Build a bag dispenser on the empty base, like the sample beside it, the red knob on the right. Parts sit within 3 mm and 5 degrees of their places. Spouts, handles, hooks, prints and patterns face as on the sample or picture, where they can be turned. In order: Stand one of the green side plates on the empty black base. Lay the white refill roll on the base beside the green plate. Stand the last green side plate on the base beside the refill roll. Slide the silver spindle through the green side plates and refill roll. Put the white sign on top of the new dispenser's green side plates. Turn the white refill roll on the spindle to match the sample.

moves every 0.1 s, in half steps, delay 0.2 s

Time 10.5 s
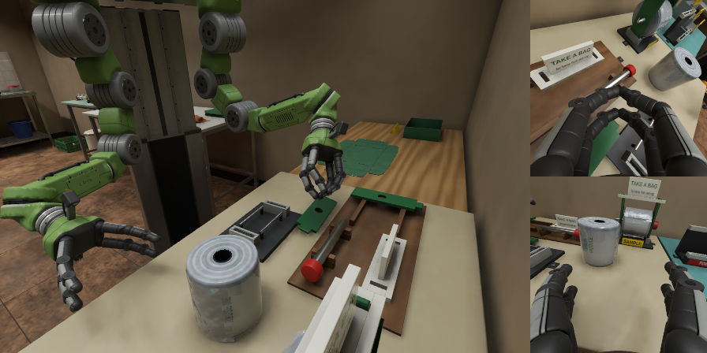C524 R434579336586528457459486410126t518426647i518574647m482574647r482426647e389559440 L530569379488566425407466484000t518506646i518495646m482495646r482506646e480545474

R529510503498506493500 L499504507505508497500t500530501i500464501m500465501r500535501
R546514504496510489500 L500506510510510498500t500531500i500464500m500465500r500535500
R557516506495516488500 L501508511514514496500t500520498m500477498
R563518508493518486500 L501510514516518493500
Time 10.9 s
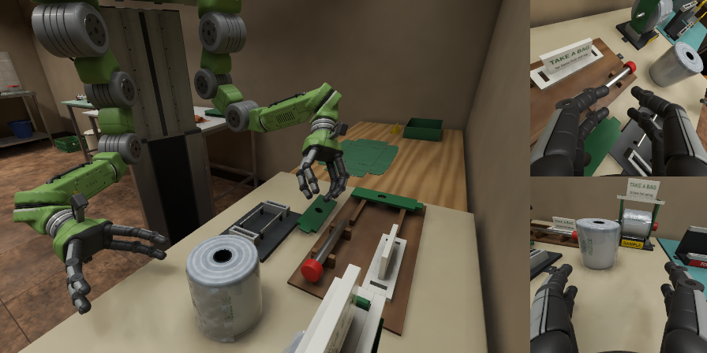C524 R437580336585525454456487411126t518426647i518574647m482574647r482426647e388559441 L530570379487567427406467486030t518525648i518479648m482478648r482522648e480544474

R565514512495520488500 L500512516518520491500i500497499
R564510514496522489500 L500512516516520493500m500499500r500501499
R558504517498524490500 L500512516516522493500t500499500m500501500r500499499
R554502519499524492500 L500512516518522491500t500499500m500501500
